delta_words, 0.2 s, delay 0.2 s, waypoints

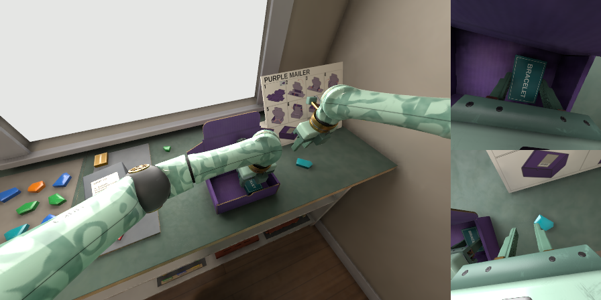R 263 419 424, -9 97 24, 94 -1 35, 34. L 90 513 340, -6 99 16, 94 0 35, 56. Base. Head 0 46. Camera 1336, 0 72 69, 100 0 0

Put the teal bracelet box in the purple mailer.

R up 1 tipaway 0 L down 4 tipaway 0 close 4 B500500500
